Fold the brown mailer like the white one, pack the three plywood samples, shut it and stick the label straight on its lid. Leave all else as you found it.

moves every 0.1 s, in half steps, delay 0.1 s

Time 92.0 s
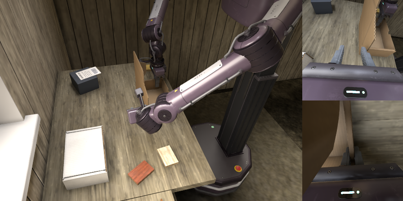C542 R509686487500600500472500596009e521582552 L489659415479554581596496527044e568568374

L500500507
hold
L500500500
hold
hold
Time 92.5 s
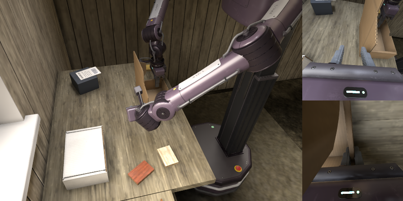C542 R509686487500600500472500596009e521582552 L488659417479555581596496528044e567568375

L518498506
L536498509500498500500
L541496512
L539496518
L532496531e511486488
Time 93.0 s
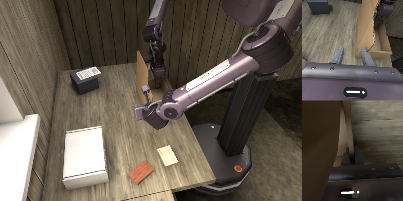C542 R509686487500600500472500596009e521582552 L495659419478555581596496529043e571566371

L524496542
L512498551
L501498550
L493500547
L488500541
